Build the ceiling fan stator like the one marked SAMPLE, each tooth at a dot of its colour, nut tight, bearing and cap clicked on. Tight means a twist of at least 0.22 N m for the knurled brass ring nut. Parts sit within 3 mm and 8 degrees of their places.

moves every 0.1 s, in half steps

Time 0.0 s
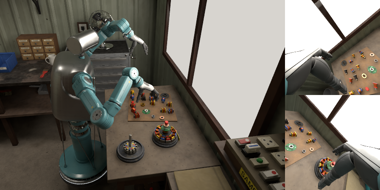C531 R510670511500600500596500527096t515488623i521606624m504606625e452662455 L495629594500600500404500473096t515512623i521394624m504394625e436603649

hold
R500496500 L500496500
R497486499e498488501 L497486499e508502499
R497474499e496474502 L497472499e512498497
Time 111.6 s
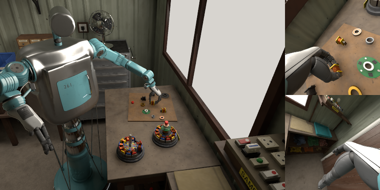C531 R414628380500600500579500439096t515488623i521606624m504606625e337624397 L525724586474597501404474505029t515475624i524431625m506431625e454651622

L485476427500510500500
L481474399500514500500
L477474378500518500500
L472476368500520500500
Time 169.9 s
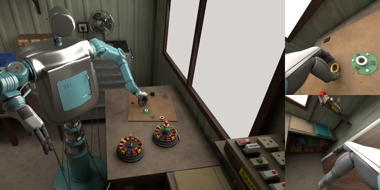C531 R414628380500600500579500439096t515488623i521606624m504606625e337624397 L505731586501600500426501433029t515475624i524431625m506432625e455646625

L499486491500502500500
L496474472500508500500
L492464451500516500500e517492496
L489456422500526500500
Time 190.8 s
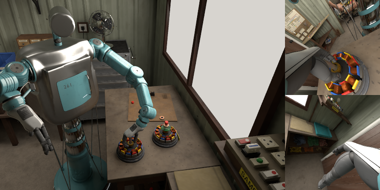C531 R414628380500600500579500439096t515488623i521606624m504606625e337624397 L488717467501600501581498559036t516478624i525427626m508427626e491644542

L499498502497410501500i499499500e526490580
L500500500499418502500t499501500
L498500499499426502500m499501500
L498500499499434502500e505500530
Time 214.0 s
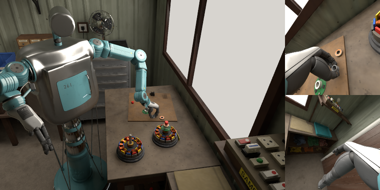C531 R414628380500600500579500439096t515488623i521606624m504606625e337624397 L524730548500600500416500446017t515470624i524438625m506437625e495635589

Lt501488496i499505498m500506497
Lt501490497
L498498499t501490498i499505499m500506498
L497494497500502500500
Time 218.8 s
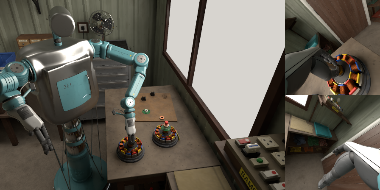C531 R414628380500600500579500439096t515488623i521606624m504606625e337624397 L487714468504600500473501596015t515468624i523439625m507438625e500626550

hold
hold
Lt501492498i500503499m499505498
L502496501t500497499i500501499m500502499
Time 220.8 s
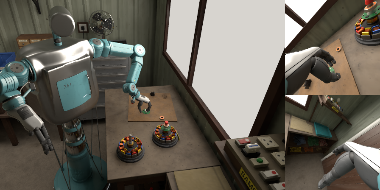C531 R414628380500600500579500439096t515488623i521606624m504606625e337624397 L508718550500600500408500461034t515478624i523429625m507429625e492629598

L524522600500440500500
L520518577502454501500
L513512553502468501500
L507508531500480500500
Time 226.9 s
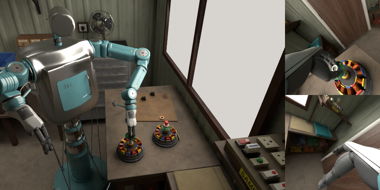C531 R414628380500600500579500439096t515488623i521606624m504606625e337624397 L487699468499600497473503596017t515470624i524438625m506438625e502620555

L500504500
L502518501
L503534499499500502500
L501542498
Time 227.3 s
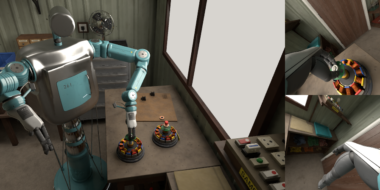C531 R414628380500600500579500439096t515488623i521606624m504606625e337624397 L487703468499600497473503596018t515470624i524438625m506438625e501623555

L500540500
L500528500
L500516500
hold
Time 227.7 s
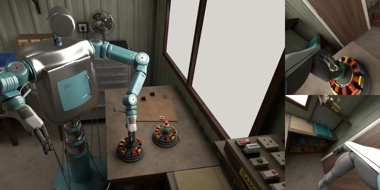C531 R414628380500600500579500439096t515488623i521606624m504606625e337624397 L487710467498600497473503596018t515470624i524438625m506438625e500627554

hold
hold
Lt500496500i500501500m500502500
L500496500t501500500i500501500m500501500
L504486502500498500500t500501500i500499500m500499500e504484502
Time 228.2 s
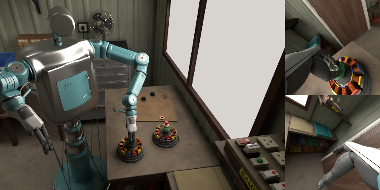C531 R414628380500600500579500439096t515488623i521606624m504606625e337624397 L487709467498600497473503596019t515471624i524437625m506438625e500627554

L508476506500494500500t500502500i500498500m500498500
L524472521500484500500t499502500i500497500m500497500
L542474539502472501500t500502500i500498500m500497500
L564486565502454501500t500508500i499492500m500490500
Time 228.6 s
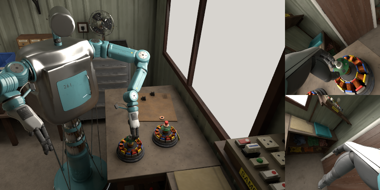C531 R414628380500600500579500439096t515488623i521606624m504606625e337624397 L492704472499600497462502593024t515474624i524434625m506435625e501624559

L580496585503442499500i500491500m500490500e501500567
L590504597504434500500t500506500i500493500m500492500e497500570
L589508604504430502500e493504564
L584520610502428501500e489508563
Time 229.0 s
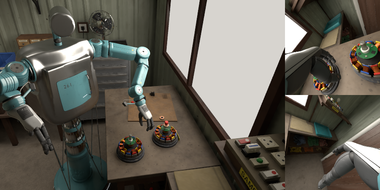C531 R414628380500600500579500439096t515488623i521606624m504606625e337624397 L510704492499600499424500565041t515481624i524425626m506425625e501625575

L581528613502428501500e488508556
L578538616502428501500e487512549
L572542618503428499500e487514538
L567542622503428499500e486514533
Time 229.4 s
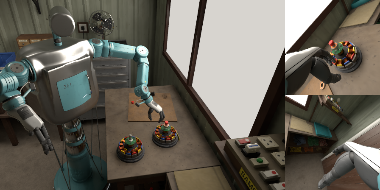C531 R414628380500600500579500439096t515488623i521606624m504606625e337624397 L527712517499600499401499517041t515481624i524425626m506425625e498627585

L560540622503430499500e489512528
L550540611503438499500e490514520
L539536594501448498500e492512514
L527526567501464498500
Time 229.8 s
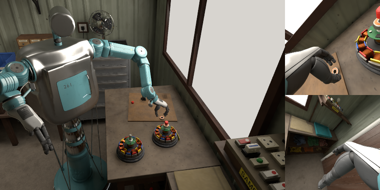C531 R414628380500600500579500439096t515488623i521606624m504606625e337624397 L538720540500600500404500471041t515481624i524425626m506425625e496629590

L514516540500478500500
L506506518502490501500
L502502505
hold
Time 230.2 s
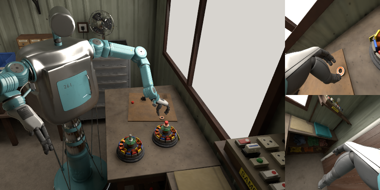C531 R414628380500600500579500439096t515488623i521606624m504606625e337624397 L540722546500600500408500461041t515481624i524425626m506425625e495630591

hold
hold
hold
L501498498
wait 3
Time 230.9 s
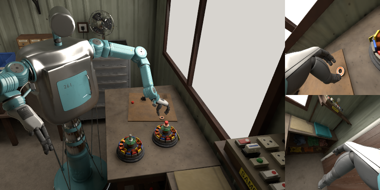C531 R414628380500600500579500439096t515488623i521606624m504606625e337624397 L540722546500600500408500461041t515481624i524425626m506425625e495630591

L498520499498500499500
L498538499
L499542502
L500532500
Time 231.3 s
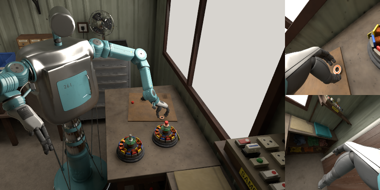C531 R414628380500600500579500439096t515488623i521606624m504606625e337624397 L540728546500600500408500461041t515481624i524425626m506425625e495634589

L500518500
hold
hold
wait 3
L499500502
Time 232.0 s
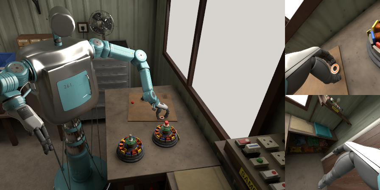C531 R414628380500600500579500439096t515488623i521606624m504606625e337624397 L540730546500600500408500461041t515481624i524425626m506425625e495635588

hold
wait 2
L500502500t500494500i500506500m500506500
Lt500489500i500512500m500511500
L500502500t500488500i500512500m500512500
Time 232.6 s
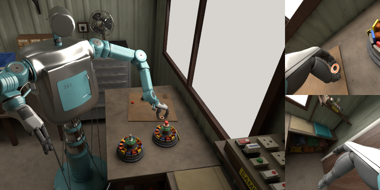C531 R414628380500600500579500439096t515488623i521606624m504606625e337624397 L540731546500600500408500461031t515476624i524430626m506430625e495635588

Lt500499500i500501500m500500499
Lt501492498i499501498m500500498
Lt502485496i498504498m500503498
Li499506498m500505498
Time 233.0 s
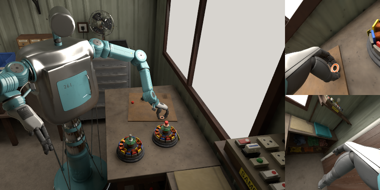C531 R414628380500600500579500439096t515488623i521606624m504606625e337624397 L540731546500600500408500461029t515474624i524431625m506431625e495635588

Lt501485496i499509498m500508498
L500494500i499510498
L501486498t501488497i499508498m500506498
L495472491500506500500t501491498i499507499m500505499
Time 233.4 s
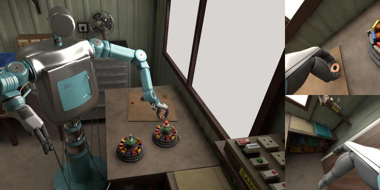C531 R414628380500600500579500439096t515488623i521606624m504606625e337624397 L540730546500600500408500461028t515474624i524431625m507432625e495634588

L487462479500514500500
L475454462501526498500e504472512
L460452440500540500500t500490498
L445450419500556500500t501488497i499507498
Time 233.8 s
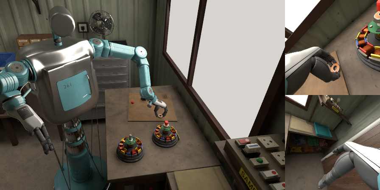C531 R414628380500600500579500439096t515488623i521606624m504606625e337623397 L535720538500600500402500479028t515475624i524431626m507432625e495630591

L434450404500566500500t501486497i499508498m499506498
L428448391500574500500t501484496e511480485
L424450385499578502500i499508498e515478474
L422450384499580502500t501485496e516480466
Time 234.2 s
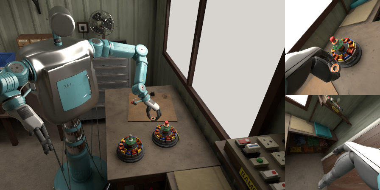C531 R414628380500600500579500439096t515488623i521606624m504606625e337624397 L520709515500600500405501532028t515474624i524432626m506432625e497626588

L422450386501580503500e516482455
L422452384500580500500e517480442
L422456384500578500500e518474430
L424464389499576502500e515472422
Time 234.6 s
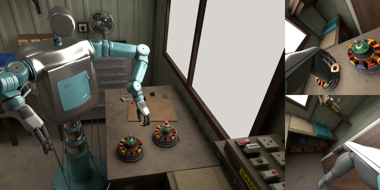C531 R414628380500600500579500439096t515488623i521606624m504606625e337624397 L503699491500600500439500579028t515474624i524432626m506432625e501621576

L430472396499572502500e511470416
L441482411498562499500e505472420
L453494431500548500500
L470500453499532502500
